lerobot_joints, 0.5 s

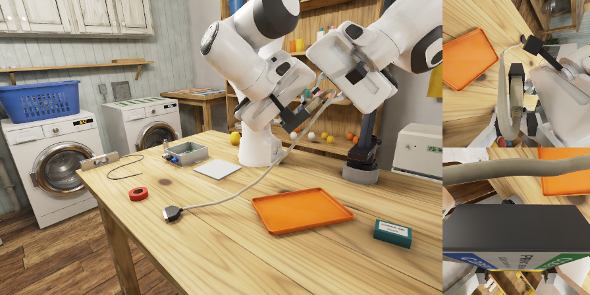R joints -12 -28 40 156 49 93 -41, 232 -130 251, -68 33 -65, 35 -63 -69, 65. L joints 69 -18 15 164 52 -16 -126, 226 -57 295, 35 -63 -69, 27 -64 72, 26. Camera 812 155 383, -69 -65 -33, -67 74 -7
{"right_j1.pos": -12.4, "right_j2.pos": -28.5, "right_j3.pos": 40.1, "right_j4.pos": 156.2, "right_j5.pos": 48.8, "right_j6.pos": 92.7, "right_j7.pos": -40.8, "right_grip.pos": 81, "left_j1.pos": 68.8, "left_j2.pos": -17.7, "left_j3.pos": 15.1, "left_j4.pos": 163.9, "left_j5.pos": 52.1, "left_j6.pos": -16.1, "left_j7.pos": -125.9, "left_grip.pos": 33}

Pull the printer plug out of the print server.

{"right_j1.pos": -12.4, "right_j2.pos": -28.5, "right_j3.pos": 40.0, "right_j4.pos": 156.2, "right_j5.pos": 48.9, "right_j6.pos": 92.8, "right_j7.pos": -41.0, "right_grip.pos": 68, "left_j1.pos": 71.9, "left_j2.pos": -15.5, "left_j3.pos": 11.1, "left_j4.pos": 163.5, "left_j5.pos": 48.7, "left_j6.pos": -18.1, "left_j7.pos": -123.7, "left_grip.pos": 0}
